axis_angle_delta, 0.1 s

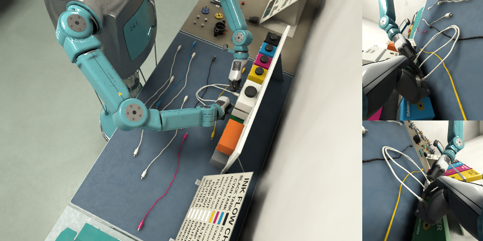R 564 -74 47, 42 17 -89, 2 98 20, 1, tips 18 34 106, 20 57 107, 7 45 62. L 566 64 48, 41 -12 -90, 2 99 -12, 1, tips 18 -35 106, 19 -57 107, 6 -45 62. Base. Camera 550 -672 1088, -13 42 -90, 91 41 6

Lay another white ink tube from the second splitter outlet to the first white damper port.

right position: 0.2 0.0 0.0; rotation: 0.21 -0.53 -0.82 0.1; gripper: 0.0; thumb: 0.1 0.9 -0.4; index: 0.1 -1.0 -0.7; middle: 0.0 0.0 0.1
left position: 0.2 0.0 0.0; rotation: -0.32 -0.69 0.65 0.1; gripper: 0.0; thumb: 0.0 -0.7 -0.3; index: 0.1 0.8 -0.5; middle: 0.0 0.0 0.0
base: 0.0 0.0 0.0
